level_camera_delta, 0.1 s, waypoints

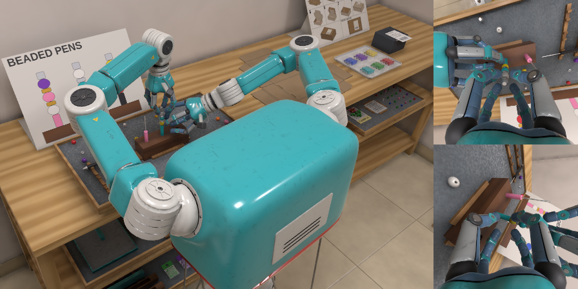R -100 814 1053, -84 53 -8, -44 -60 67, 31, tips 0 -22 124, 22 0 124, 0 22 123, -22 0 123. L -129 754 1051, 1 100 0, -35 1 -94, 24, tips 0 19 123, 19 0 124, 0 -19 123, -19 0 123. Base. Camera 930, 4 65 76, 100 -6 0

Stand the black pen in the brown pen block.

R510490500500500498500i500500500m500499500r500500500 L500494500500500500499t500500500i500500500m500500500r500500500 B500500500
